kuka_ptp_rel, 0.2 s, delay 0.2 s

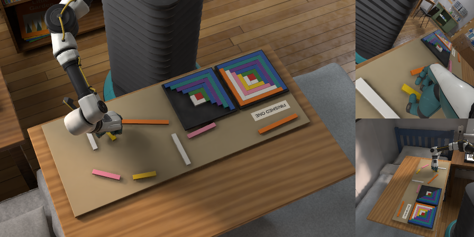R joints -12 77 68 120 -82 -109, 266 -582 31, 0 0 -100, 21 98 0, 13, tips 18 28 107, 17 66 108, 7 44 74, -10 40 66, -22 39 59. Torso joints 347. Base. Camera 935 -1134 1563, -29 42 -86, 78 63 4

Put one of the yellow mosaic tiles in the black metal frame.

PTP_REL {A1 0.04, A2 -0.04, A3 -0.08, A4 -0.04, A5 -0.06, A6 -0.05}
GRIP(12.8)
